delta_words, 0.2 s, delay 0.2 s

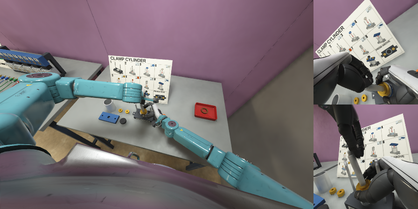R -82 559 351, -84 50 23, 15 -20 97, 36, tips 16 20 124, 21 69 125, 4 73 125. L -81 476 357, 0 100 0, 9 0 -100, 0, tips 20 -43 122, 23 -53 124, 5 -48 121. Base. Head 14 54. Camera 634, 0 81 58, 100 0 0

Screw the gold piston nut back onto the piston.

R right 1 away 1 tipaway 0 close 18t501516497i500495498m500495499 L left 2 down 1 near 1 tipaway 0t497493498i499506498m500502501 B500500500
